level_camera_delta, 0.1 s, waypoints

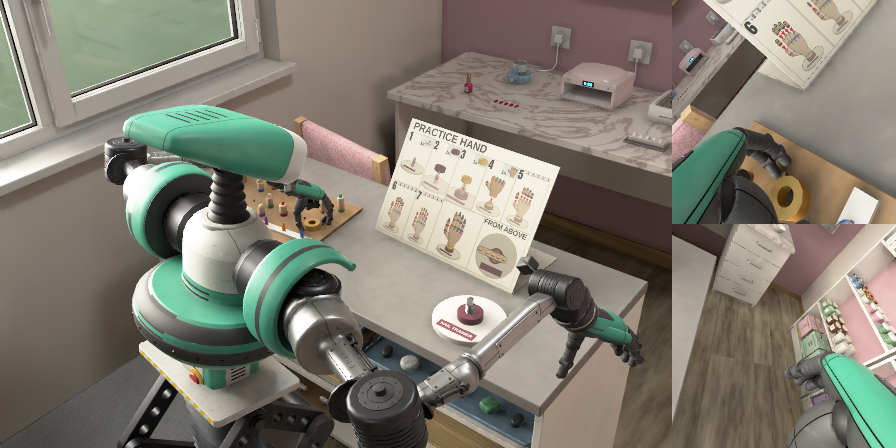R 386 868 936, 1 100 1, 93 -1 36, 96, tips 15 -12 123, 21 106 124, 4 106 125, -13 107 122, -28 104 102. L -109 1015 1655, 0 100 1, -90 1 -43, 56, tips 18 -13 124, 24 -86 126, 6 -80 125, -10 -40 66, -21 -39 60. Base. Camera 1037, -3 52 85, 100 5 0

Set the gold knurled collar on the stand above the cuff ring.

R500500502500500500500 L497509502499500501483t497498500i499501500m500505500r500501500l501500500 B500500500
